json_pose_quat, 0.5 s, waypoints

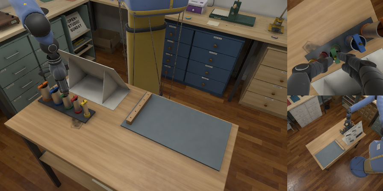R 474 -633 141, 1 0 -100, -98 -22 -1, 15, tips 0 -16 177, 15 15 178, -15 28 178. Base. Camera 1317 -474 853, -68 22 -70, 28 96 3
{"arm": {"position": [0.474, -0.633, 0.141], "rotation": [0.003, -0.782, 0.624, -0.002], "gripper": 0.015, "thumb": [0.000, -0.016, 0.177], "index": [0.015, 0.015, 0.178], "middle": [-0.015, 0.028, 0.178]}, "base": [0.000, 0.000, 0.000]}

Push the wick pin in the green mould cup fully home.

{"arm": {"position": [0.475, -0.633, 0.138], "rotation": [0.003, -0.751, 0.660, -0.001], "gripper": 0.016, "thumb": [0.000, -0.017, 0.176], "index": [0.015, 0.015, 0.179], "middle": [-0.015, 0.029, 0.178]}}
